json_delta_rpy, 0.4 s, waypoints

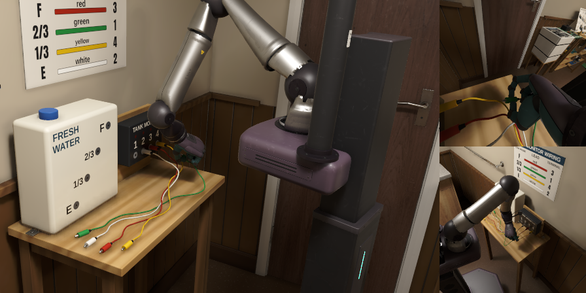R 426 22 875, 35 -18 -92, -53 -84 -3, 0, tips 15 37 106, 27 55 107, 6 45 63, -10 43 56, -22 42 51. Base. Camera -423 996 1420, 56 -75 -35, -78 -62 8

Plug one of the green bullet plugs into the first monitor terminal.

{"arm": {"position": {"x": 16.0, "y": 61.1, "z": 18.2}, "rotation": {"roll": 2.0, "pitch": -0.2, "yaw": 19.7}, "grip": 0.01, "thumb": {"thumb_x": 6.0, "thumb_y": 12.9, "thumb_z": -6.9}, "index": {"index_x": -5.9, "index_y": -11.1, "index_z": -7.0}, "middle": {"middle_x": 0.0, "middle_y": 0.1, "middle_z": -0.2}, "ring": {"ring_x": 0.6, "ring_y": -0.5, "ring_z": 1.0}, "little": {"little_x": 0.4, "little_y": 0.1, "little_z": -0.3}}, "base": {"forward": -0.4, "left": -0.2, "turn_left": 0.0}}
